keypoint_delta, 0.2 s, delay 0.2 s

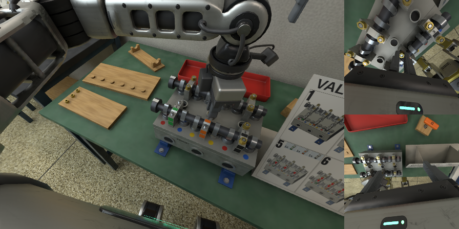R 279 115 296, 0 100 0, 97 0 -25, 110. L 99 300 237, 0 100 0, 2 0 -100, 13. Base. Head 14 53. Camera 473, 0 80 60, 100 0 0

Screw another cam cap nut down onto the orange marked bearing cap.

L500500500501499485499500515 B500500500
